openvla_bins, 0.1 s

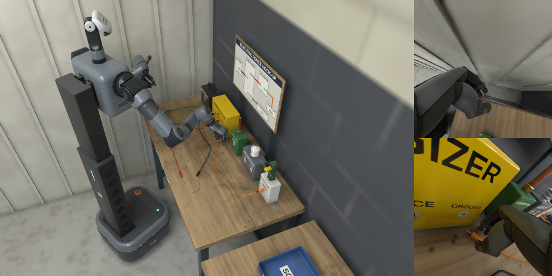R 84 4 2007, 2 70 71, 94 24 -25, 23, tips 17 27 124, 25 67 125, 6 67 124, -13 40 67. L -377 -367 2231, 61 59 54, 72 -11 -69, 23, tips 17 -27 124, 25 -67 125, 6 -67 125, -13 -40 67. Base. Camera 2246, -1 -74 -68

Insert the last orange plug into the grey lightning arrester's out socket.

128 130 130 129 129 128 63 128 128 128 128 128 128 128 128 128 128 128 128 128 128 128 128 128 128 62 128 128 128 128 128 128 128 128 128 128 128 128 128 128 128
